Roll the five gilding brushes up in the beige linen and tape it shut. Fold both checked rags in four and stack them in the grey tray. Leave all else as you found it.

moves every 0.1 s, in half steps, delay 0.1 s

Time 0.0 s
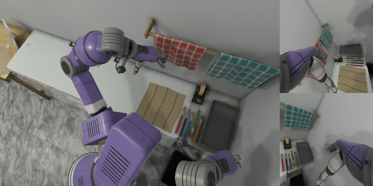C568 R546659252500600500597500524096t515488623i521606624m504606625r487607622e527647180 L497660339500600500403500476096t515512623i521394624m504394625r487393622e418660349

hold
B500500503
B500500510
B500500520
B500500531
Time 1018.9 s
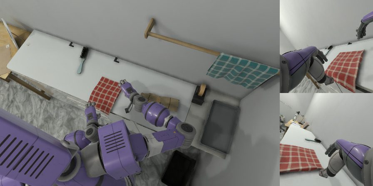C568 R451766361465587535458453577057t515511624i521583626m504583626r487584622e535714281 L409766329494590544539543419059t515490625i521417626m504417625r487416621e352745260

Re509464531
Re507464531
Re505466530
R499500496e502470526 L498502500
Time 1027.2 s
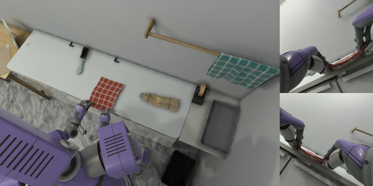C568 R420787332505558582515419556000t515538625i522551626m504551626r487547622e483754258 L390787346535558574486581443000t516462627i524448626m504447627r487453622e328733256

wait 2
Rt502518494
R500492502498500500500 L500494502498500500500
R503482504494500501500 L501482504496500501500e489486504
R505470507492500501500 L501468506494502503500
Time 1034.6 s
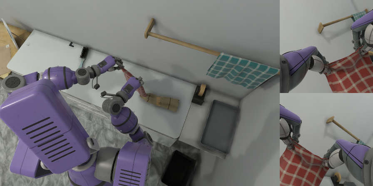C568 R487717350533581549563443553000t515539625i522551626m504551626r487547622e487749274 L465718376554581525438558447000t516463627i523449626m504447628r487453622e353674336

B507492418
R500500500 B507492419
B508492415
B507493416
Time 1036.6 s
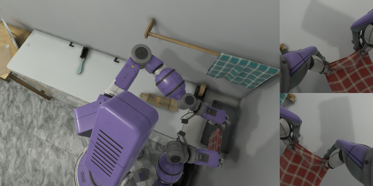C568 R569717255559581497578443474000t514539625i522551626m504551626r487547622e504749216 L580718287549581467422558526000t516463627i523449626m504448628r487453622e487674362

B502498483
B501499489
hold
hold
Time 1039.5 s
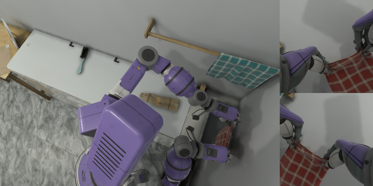C568 R580718263560580496577442474000t514539625i522551626m504551626r487547622e513743217 L594718293549580467423558526000t516463627i523449626m504448628r487453622e494674360

R530502542500494498500e528478509 L532502543499494496500
R530504544500494498500e528478509 L530504544499494496500
R528504546500494498500e532476507 L528506546500494498500
R528506544499494496500e535474502 L528508544500494498500
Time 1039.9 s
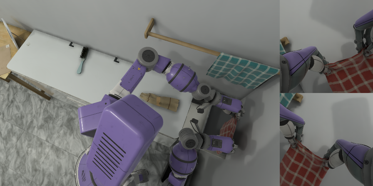C568 R587718273561579498577440478000t514539625i522551626m504551626r487547622e520738219 L600719304552579469423560522000t516463627i523449626m504448628r487453622e494677360

R531514537499492496500e530476495 L530512535499494496500
R533524527e517486495 L531522529499494496500
R529534513502496498500 L529534517
R521542504 L523544506
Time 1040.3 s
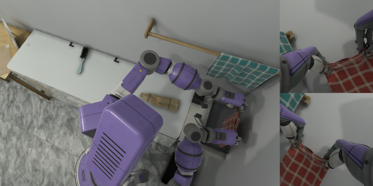C568 R593722279562578500577439480000t514539625i522551626m504551626r487547622e524734219 L606722310555578470424561519000t516463627i523449626m504448628r487453622e495681359

R516538499 L516538497
R510528498 L512528498
R504514497 L506514497
R502506498
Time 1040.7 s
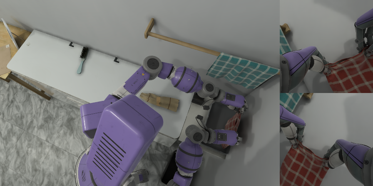C568 R596729279563578501576438481000t514539625i522551626m504551626r487547622e523736217 L610730310555578470424562519000t516463627i523449626m504448628r487453622e498689356

hold
hold
hold
hold
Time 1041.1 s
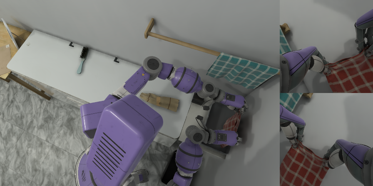C568 R596730279563578501576438481000t514539625i522551626m504551626r487547622e523736217 L610730309555578470424562519000t516463627i523449626m504448628r487453622e498690356

hold
hold
hold
hold
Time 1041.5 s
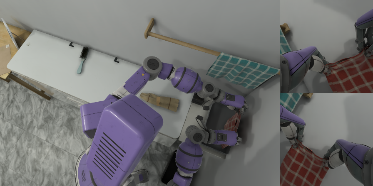C568 R596730279563578501576438481000t514539625i522551626m504551626r487547622e523736217 L610730309555578470424562519000t516463627i523449626m504448628r487453622e498690356

hold
R506500499 L506502499
R511500496 L511502496
R517502491 L517504493
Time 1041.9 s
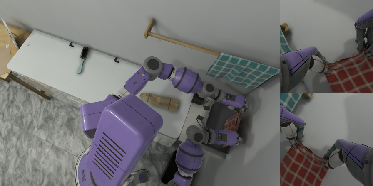C568 R597730278563578501576438481000t514539625i522551626m504551626r487547622e523736217 L610730309555578470424562519000t516463627i523449626m504448628r487453622e498690355

R521506490500500502500 L521506490
R519510493 L519510493
R513514494 L513514496498498500500
R502520498 L502518500
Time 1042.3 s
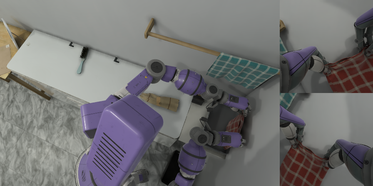C568 R601732277562578501577439481000t514539625i522551626m504551626r487547622e524736215 L615732308555578470423562519000t516463627i523449626m504448628r487453622e502692352

R492522503 L492522503
R487520506 L487522506502500502500
R485518507498500502500e496504499 L485518507
R483518507501500504500 L485516507500500502500
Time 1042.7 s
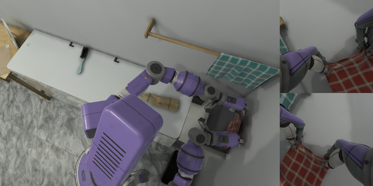C568 R599736278562579500577439481000t514539625i522551626m504551626r487547622e522737215 L612737309555578471423561519000t516463627i523449626m504448628r487453622e500695352

R483516509501500504500 L483516507501500504500
R481516509 L481516509
R481516507500500502500 L481516509500500502500
R483516507501500504500 L483518507501500504500
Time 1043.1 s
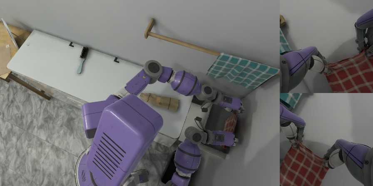C568 R595740279560580501578441481000t514539625i522551626m504551626r487547622e521738216 L609740310553579471422559519000t516463627i523449626m504448628r487453622e498696354

R483516509501500504500 L483516509501500504500
R483518509501500504500 L483516509501500504500
R483518507501500504500 L483516507501500504500
R483516507501500504500 L483518507501500504500
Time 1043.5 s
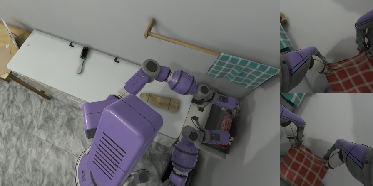C568 R591743281558581501580443480000t514539625i522551626m504551626r487547622e518740217 L605743312551581471420557519000t516463627i523449626m504448628r487453622e496697356

R483516507501500504500 L483518507501502504500
R483518507501500504500 L483518507501502504500
R483518507 L483516509501500504500
R483518507501500504500 L483516509
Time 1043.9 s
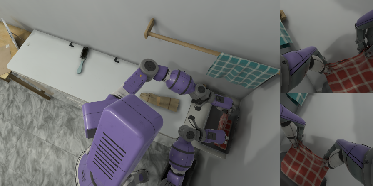C568 R588747283556583502581445480000t514539625i522551626m504551626r487547622e516741217 L601748313548583471419555520000t516463627i523449626m504448628r487453622e493697357

R483518507 L483518507501500504500
R485516509503500504500e500500500 L485518507501500506500
R485516509503500506500e506496497 L485516509503500506500
R485516507501500506500e506496499 L485518509503500506500
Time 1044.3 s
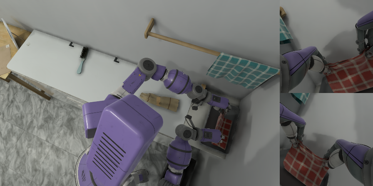C568 R583752285553585503583449479000t514539625i522551626m504551626r487547622e514742218 L597752315545585473417551520000t516463627i523449626m504448628r487453622e491697359

R483518507501500506500e502498500 L485518507501500506500
R485518507501500508500e498502502 L485516507501500506500
R485518507501500508500e494504503 L485516507501500506500
R485518507501500506500e496502503 L485518507501500506500
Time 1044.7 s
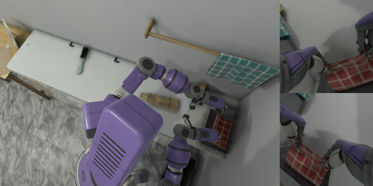C568 R580756286549587504586453479000t514539625i522551626m504551626r487547622e514742218 L593756317542587473414547521000t516463627i523449626m504448628r487453622e490696360

R485516507501500506500e500498500 L485518507501500506500
R489514506e504498499 L487516506501500506500
R492510503501500504500e506496497 L490510504
R496506501e506498497
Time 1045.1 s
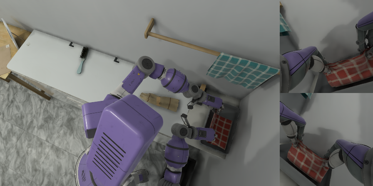C568 R577759287546589504587456479000t514539625i522551626m504551626r487547622e514742218 L591759318538589474413544521000t516463627i523449626m504448628r487453622e489695360

L500500500
hold
hold
hold
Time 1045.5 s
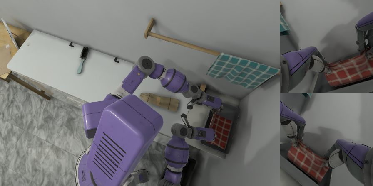C568 R577759287545589504588457479000t514539625i522551626m504551626r487547622e515742218 L590759318538589474413544521000t516463627i523449626m504448628r487453622e489696360

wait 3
R504504497500500502500 L506504497502500502500
R509508494503502504500 L509508494503502506500
R515512491503502506500 L515510491501504508500
R519514491503502508500 L519514491501502508500
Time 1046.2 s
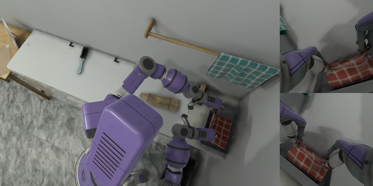C568 R578760287543590505588459477000t514539625i522551626m504551626r487547622e515742218 L592761318536590475412541523000t516463627i523449626m504448628r487453622e493694358

R519514491503502508500 L519516491503502508500
R518516489501504508500 L519516491503504508500
R520516488501504506500 L520516488503504508500
R519516491503502506500 L520516488503502508500
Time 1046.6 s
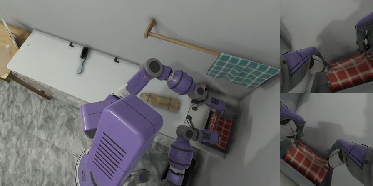C568 R582764285539592505590464475000t514539625i522551626m504551626r487547622e516741217 L595764316531592475410537525000t516463627i523449626m504448628r487453622e498692355

R520516488503502508500 L521516490503502508500
R518516489503502508500 L519518491503502508500
R518516489501502506500 L519516491503502508500
R519516491501502506500 L519516491501502506500
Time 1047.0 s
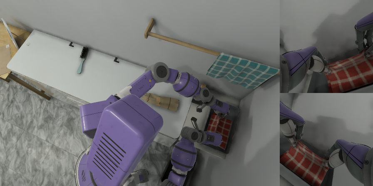C568 R586768282534594507591469473000t514539625i522551626m504551626r487547622e517741216 L600768313524594477409530528000t516463627i523449626m504448628r487453622e508690347

R519518491503502506500 L518518489501502506500
R519518491503502508500 L518520489503502508500
R518518489501502508500 L519518491503502508500
R517518491501502506500 L519518491503502506500
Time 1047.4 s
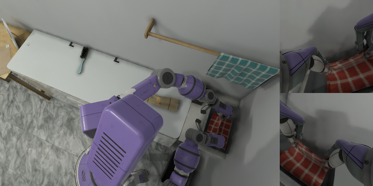C568 R590772280529595508592475471000t514539625i522551626m504551626r487547622e518740216 L604772311519596478408525530000t516463627i523449626m504448628r487453622e514691339

R515520491503502506500 L517520491503502506500
R517520491503502506500 L517520491503502506500
R516520489501502506500 L515522491503500506500
R515520491501502506500 L515522491503500506500
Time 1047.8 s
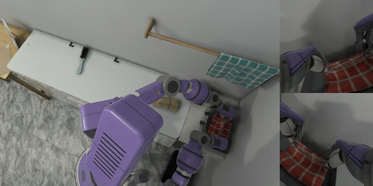C568 R593776278525596509593479469000t514539625i522551626m504551626r487547622e519739216 L607776309515597479407521531000t516463627i523449626m504448628r487453622e517694333

R513522494503502506500 L515522493501502506500
R513522494503500504500e508494499 L513520494501502504500
R509518494501500504500e508494497 L509518494503500504500
R506514497 L506514497
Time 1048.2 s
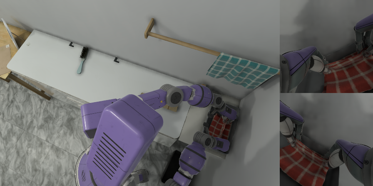C568 R596781276521597510593483468000t514539625i522551626m504551626r487547622e520738217 L610781308510597480407517533000t516463627i523449626m504448628r487453622e521702321

hold
R500502500 L500504500
hold
hold
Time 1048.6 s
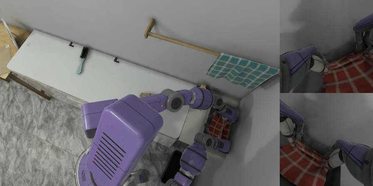C568 R597782276520597510593484468000t514539625i522551626m504551626r487547622e520738217 L611782307510598481407516532000t516463627i523449626m504448628r487453622e521703319

hold
R502500500i498489496 L502498502i497512495
Rt502511496i498494498m500499498r500505500 L504498499t500482494i498506497m500503496r500496500
R502498500t501499498i499505499m500507499r500513500 Lt499497497i499495500m500494497r500489501
R504498497t501491499i499511500m500513499r500515500 L502500500t500506498i500487500m500489498r500485501
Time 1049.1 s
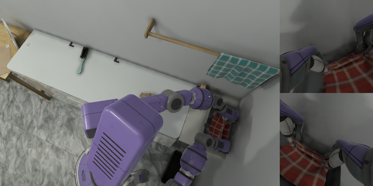C568 R597782276520597510593484468000t514538625i522551626m504552625r487549622e521738217 L611782307510598481407516532000t515464627i521449626m504447627r487451622e521704318

Rt501490499i499514499m500513500r501509499 L502500500t500508497i499486500m500488499r501490499
R504498499t500491501m500508501r500508500 L504500497i499489498r500492499
Ri500505500m500502501 Li500494499m500497500
R502498500t500499500i500501500 L502498500t500501501i500498500
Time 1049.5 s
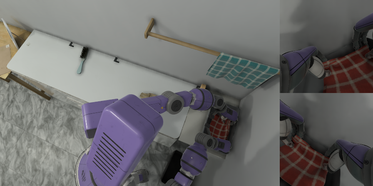C568 R598782276520597510593484468021t515529624i521565625m504565625r488563622e521737217 L612782307510598481407516532020t515470624i520436625m504435625r488437621e521706316

Rr500501500 Lt500500501
Ri500499500
Li500501500
hold
Rt500497500i500503500m500503499r500503500 Lt500503500i500498500m500498501r500497500
R502494498500500498500t500495500i500505500m500505499r500505500 L502494498498500498500t500505500i500495500m500495500r500494500
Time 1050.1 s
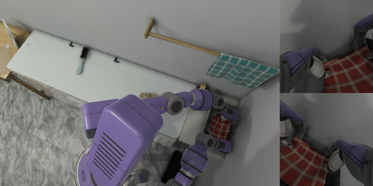C568 R598782276520597510593484468021t515529624i521565625m504565626r487565622e521737217 L612782307510598481407516532021t515471625i521435625m504435625r487435621e521706316

R504486497499500494500m500505500 L502488498497500494500r500495500
R502478500496500490500 L502478500496498490500m500497500
R500472500496500489500 L500470500494498489500
R500468500496498487500 L498466500494498487500
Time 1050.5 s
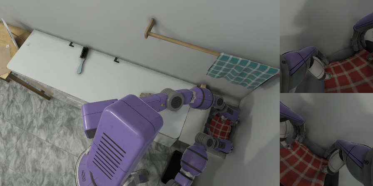C568 R598779276524597509593480468030t515524624i521569625m504569625r487570622e521738216 L612779306514597479407520532030t515476625i521431625m504430625r487430621e521701322

R498470498496496487500 L496468501496498487500
R494468501496496487500 L494468501495498485500
R492470501495496485500 L494468503493496485500
R488472502495494485500 L491470508495494485500
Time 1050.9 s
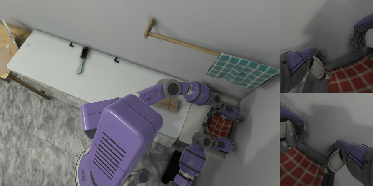C568 R598772275534594506591469471031t515524624i521570625m504570625r487570622e521738214 L612772306524594476409531529031t515476625i521430625m504430625r487430621e516697333

R484472501496494487500 L488470510495494485500
R484472501496494487500 L486472511496494487500
R482472501496494489500 L488474512496496489500
R482472501496496489500e502502486 L486474513496496490500
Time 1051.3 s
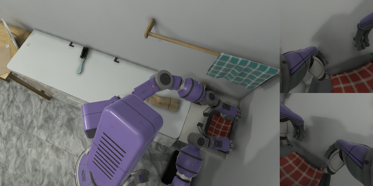C568 R596765276544590505588458476031t515524624i521570625m504570625r487570622e519740211 L610765308536590475412542524031t515476625i521430625m504430625r487430621e509698343

R482474501498496490500 L486474513496496490500
R482474501498496490500 L486474513496496489500
R482476501496496490500 L488474512496496490500
R486480500497498492500 L490478510499496492500
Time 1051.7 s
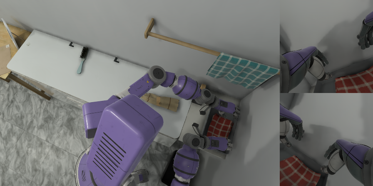C568 R592759276551586505585451480031t515524624i521570625m504570625r487570622e519741208 L607759311544586474415549520031t515476625i521430625m504430625r487430621e501701350

R490484500499498496500 L493484507499498494500
R494492501500498498500 L496494503
hold
L500500500
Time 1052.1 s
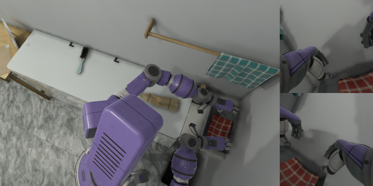C568 R589755276554584505583447482031t515524624i521570625m504570625r487570622e519741207 L606755313548584474417553518031t515476625i521430625m504430625r487430621e497702352

hold
Rt500497500i500503500m500503500r500503500 L498498500t500502500i500498500m500498500r500498500
R503492504499496496500t500491500i500509500m500508500r500509500 L492492501499494496500t500508500i500492500m500493500r500493500
R505482507498492490500i500508500r500508500 L483484505499488492500t500509500i500492500m500492500r500492500
R506474513496486487500 L469478511500484486500
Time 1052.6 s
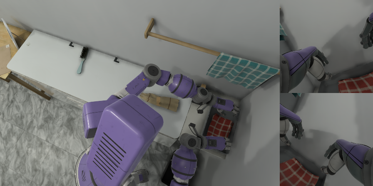C568 R590755276555583505583446484037t515521624i521573625m504573625r487574622e519741207 L605754313549583474417554516036t515478625i521428625m504427625r487427622e496703353

R509468519495482483500 L462468515501480482500t500503500
R510466521495480481500 L458466517499476480500e433548512
R510466523495480481500 L456466518499476480500e436544505
R512468524495480483500 L456468518501476480500e439542500
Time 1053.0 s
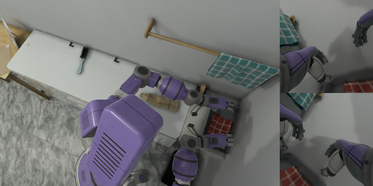C568 R592747280564576510577436496048t515515624i521578625m504578625r487579622e522739204 L598748316562577482423563504048t515485625i521422625m504422625r487421621e482713357

R512470524495480483500 L456470518501476480500
R512474522499480482500e518484487 L458474515501476482500
R510476523501480482500e518486485 L462476513503476481500
R510478523503480481500e514488487 L463480510505474483500
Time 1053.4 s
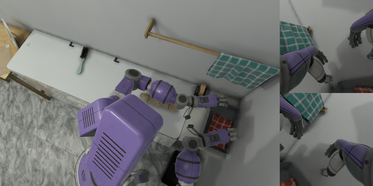C568 R595741286572567518567426509048t515515624i521578625m504578625r487579622e525736202 L589740320574567495433574491048t515485625i521422625m504422625r487421621e470721356

R510482523505480483500 L465484510507474483500
R510478525505480483500 L466482512509474482500
R510484525505480483500 L465484510507476484500
R511482527505480483500 L463482510507474483500
